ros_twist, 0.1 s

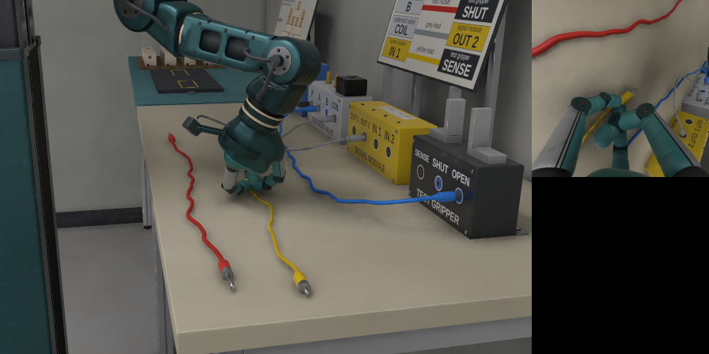R 258 -97 835, 9 65 -75, 78 42 46, 11, tips 0 -7 148, -19 -11 99, -11 6 151. Base. Camera 65 -1067 1145, 21 93 -29, 98 -22 1

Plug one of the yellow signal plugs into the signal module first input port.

twist: {linear: {x: 0.000, y: 0.007, z: 0.035}, angular: {x: 0.00, y: 0.00, z: 0.00}}
gripper: {position: 0.000}
thumb: {thumb_x: 0.000, thumb_y: 0.000, thumb_z: 0.000}
index: {index_x: 0.000, index_y: 0.000, index_z: 0.000}
middle: {middle_x: 0.000, middle_y: 0.000, middle_z: 0.000}
cmd_vel: {linear: {x: 0.000, y: 0.000}, angular: {z: 0.00}}
